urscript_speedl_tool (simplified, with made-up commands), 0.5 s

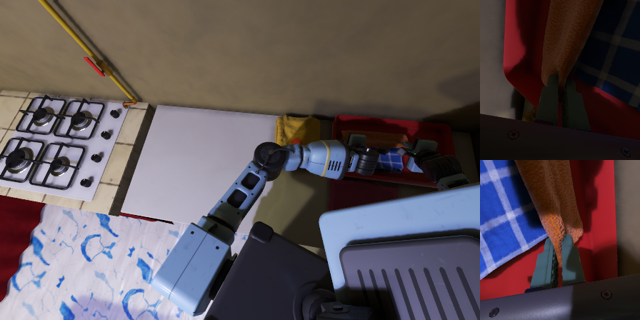R 560 846 352, 10 73 68, 11 -69 72, 7. L 345 845 386, 10 72 68, -12 69 -71, 7. Base. Camera 898, -10 93 35, 99 11 0

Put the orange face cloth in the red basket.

right: speedl(in_tool([0.000, -0.029, -0.002, 0.07, -0.01, 0.00]), a=5)
right: rq_move(244)
left: speedl(in_tool([0.000, 0.029, -0.003, -0.07, 0.00, 0.00]), a=5)
left: rq_move(243)
set_base([0.000, 0.000, 0.000])
